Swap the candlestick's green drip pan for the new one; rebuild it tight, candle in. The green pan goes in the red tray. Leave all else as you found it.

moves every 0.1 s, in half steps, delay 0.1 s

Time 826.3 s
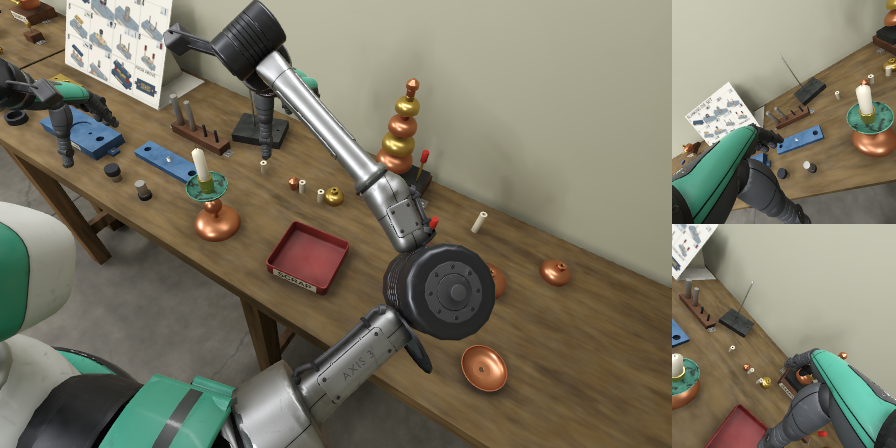C552 R482600376500600501528499596096t515488623i521606624m504606625r487607622l472604602e531590298 L396619386501600500471501404096t515512623i521394624m504394625r488393622l472396602e316611341

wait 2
Li501500500r500511501l500502501
Li502500500m501500500r500542494l502524507
Li502500500m502500500r502564467l506554496
Lr503552448l507562468
Lr502524453l504538454
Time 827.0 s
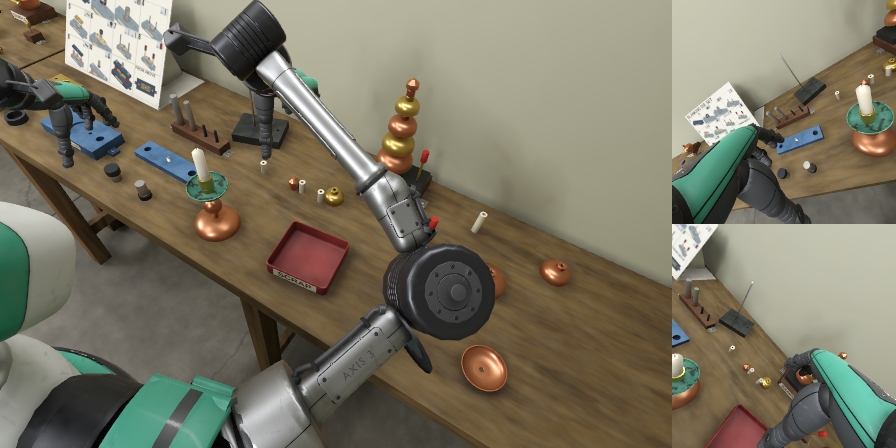C552 R482600376500600501528499596096t515488623i521606624m504606625r487607622l472604602e531590298 L397619386501600500471501404096t515512623i523395624m505394625r488436614l474422609e316611341

Li501500500l501512464
Ll500500484
Lr500500498l501500495
Lr500500499
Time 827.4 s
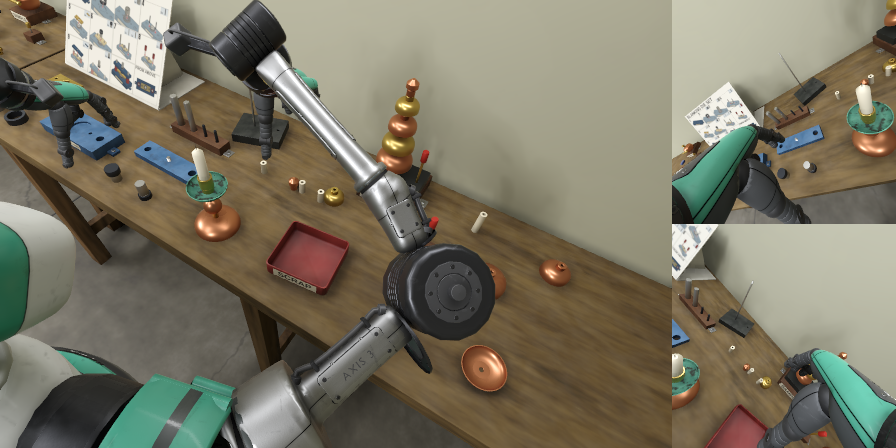C552 R482600376500600501528499596096t515488623i521606624m504606625r487607622l472604602e531590298 L396619386501600500471501404096t515512623i524395624m506394625r490460568l478461563e316611341

Ri501500500r500489501l500498501 Ll501500498
Ri502500500m501500500r500458494l502476507 Ll500500499
Rm502500500r502436467l506446496
Rm502500500r503448447l507439468
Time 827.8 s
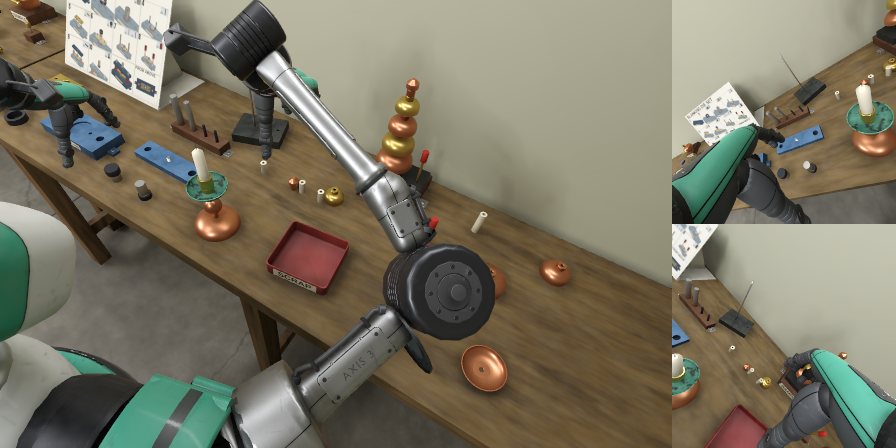C552 R482600376500600501528499596096t515488623i522605624m504606625r487578620l473590608e531590298 L396619386501600500471501404096t515512623i524395624m506394625r490460567l479461560e316611341

Ri501500500r502476456l504462454
Rl502488463
Rl500500483
Rr500501495l501500494
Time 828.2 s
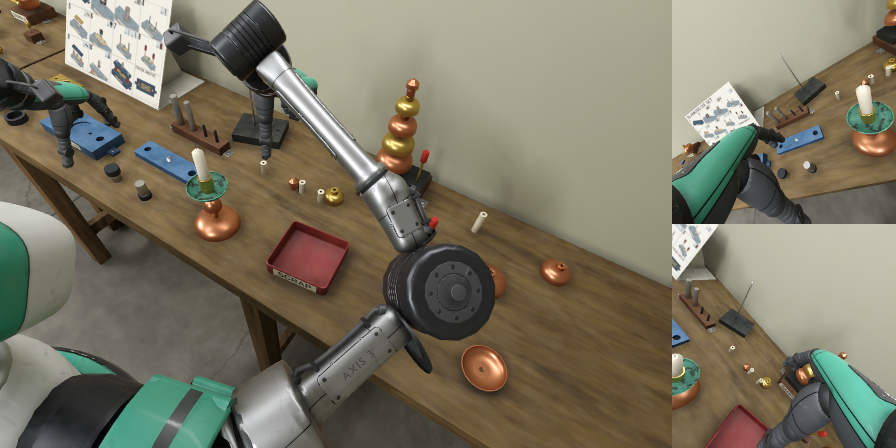C552 R482600376500600501528499596096t515488623i524605624m506606625r490540571l478539563e531590298 L396619386501600500471501404096t515512623i524395624m506394625r490460567l478461560e316611341

Rr500501496l500500498 B503496500
B510487500
B520474500
R511504504 B527464500
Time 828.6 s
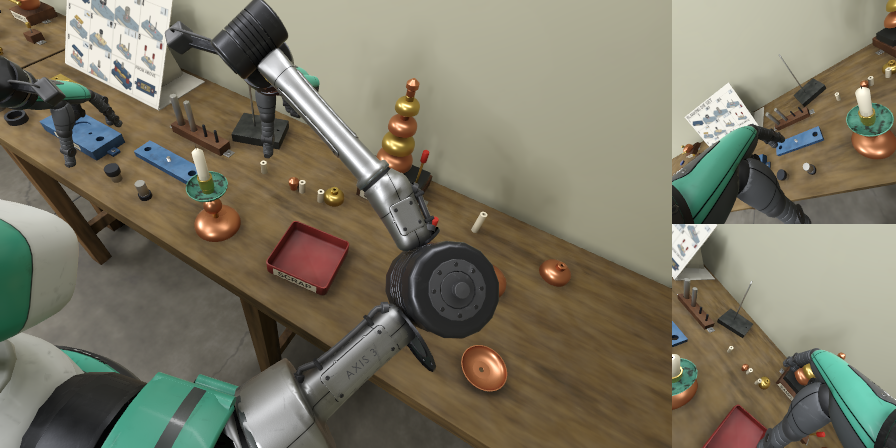C552 R484599377501600501528499596096t515488623i524605624m506606625r490540567l478539560e533590299 L398618387501600501471501404096t515512623i524395624m506394625r490460567l478461560e319611342

B530461500
B527465500
B520474500
B510488500
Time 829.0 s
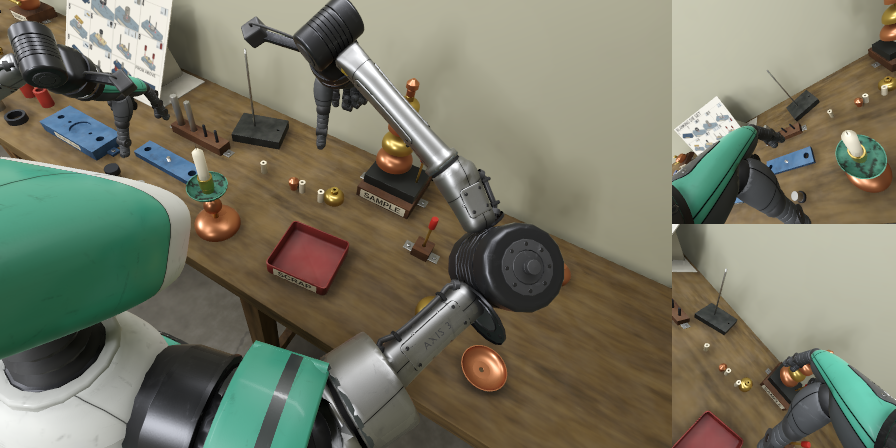C552 R505601385500600500528500596096t515488623i524605624m506606625r490540567l478539560e550590306 L419619395500600500471500404096t515512623i524395624m506394625r490460567l478461560e336611349

hold
hold
hold
hold
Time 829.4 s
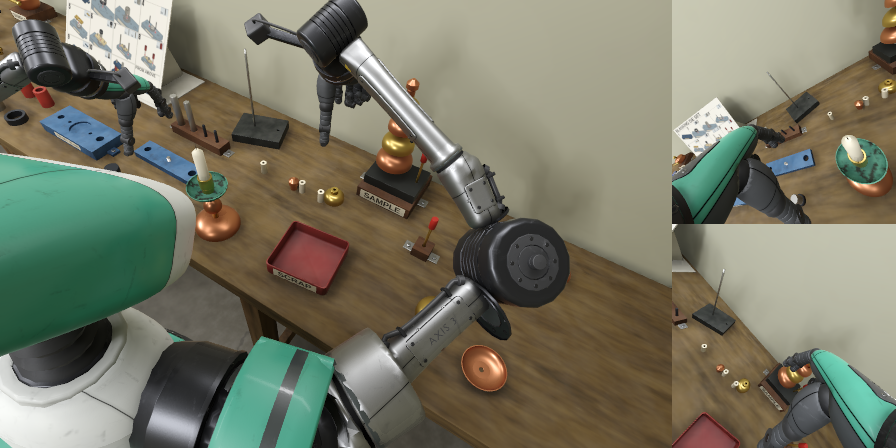C552 R504599385501600501528499596096t515488623i524605624m506606625r490540567l478539560e553590307 L418619395501600500471501404096t515512623i524395624m506394625r490460567l478461560e339611350

hold
hold
hold
L496498498
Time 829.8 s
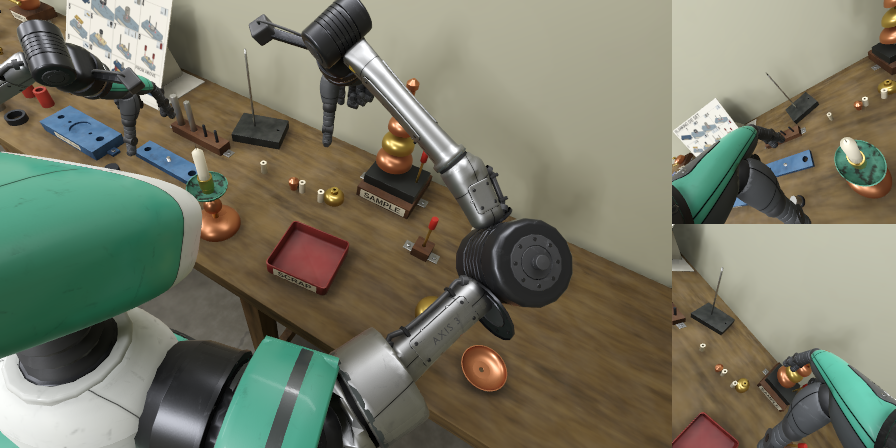C552 R506600385500600500528500596096t515488623i524605624m506606625r490540567l478539560e554590307 L420619395500600500471500404096t515512623i524395624m506394625r490460567l478461560e339611350

hold
hold
R479530500503494513500t500505501i500492501m500495500 L511498507500524500500t500495501i500508501m500505500
R453560500506488526500t500510501i500486501m500489500 L520498514500548500500t500490501i500514501m500511500
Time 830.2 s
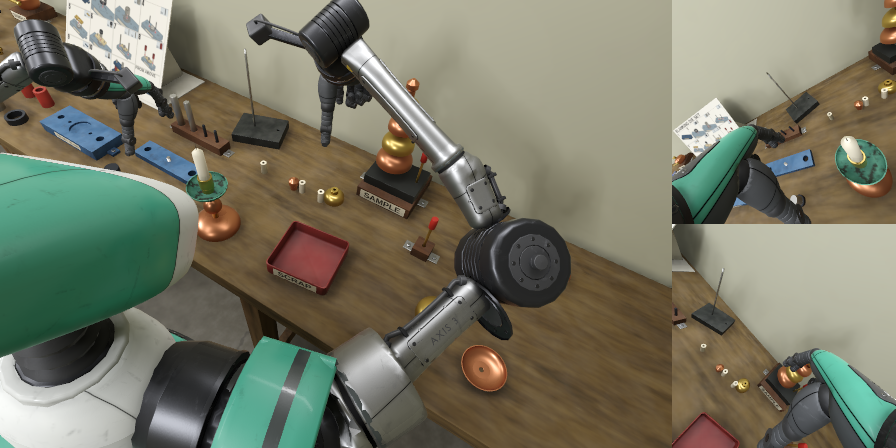C552 R505600385500600501528499596096t515488623i524605624m506606625r490540567l478539560e553590307 L420619395501600500470500404096t515512623i524395624m506394625r490460567l478461560e339611350

R438580500507486533500t500511501i500486501m500488500 L524496519500564500500t500489501i500514501m500512500
R436578502506486535500t500513500i500489500m500488500 L528496521500570500500t500487500i500511500m500512500
R436580502507484536500t500512500i500490500m500488500 L530496519500572500500t500488500i500511500m500512500
R438582500507484536500t500511500i500496500m500489500 L530496517500572500500t500487500i500511500m500512500
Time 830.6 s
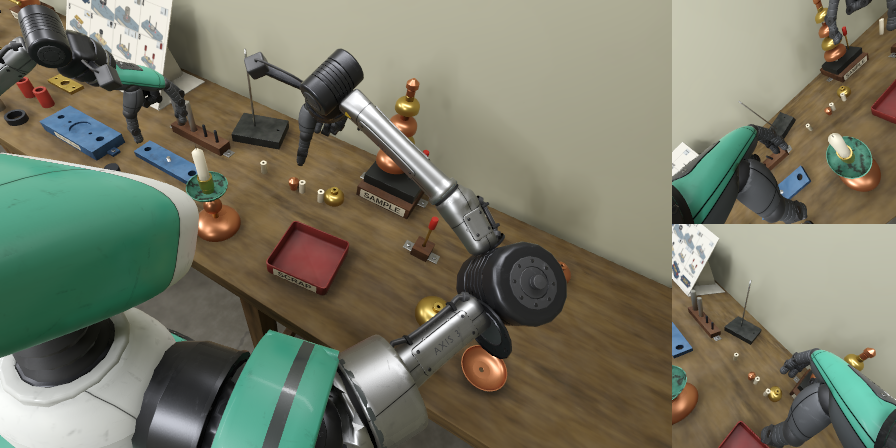C552 R492615386477597504518500598073t515502624i524588626m506592625r490540567l478539560e557600305 L425618399500600500432500427072t515498624i524412626m506408625r490460567l478461560e340613351

R436584499507484536500i500496500m500495500 L530496511500572500500t500487500i500511500m500512500
R435582500507484536500t500505500r500500499 L529494507499572498500t500490500i500505500m500506500
R435582500510484536500t501516499i499491499m500494499r500500497l501501498 L531494503499572498500t500497500i500504500m500505500
R436584502510484536500t500503500i500498500m500497500r500500499l501500500 L531492497500572500500t500498500i500501500m500504500
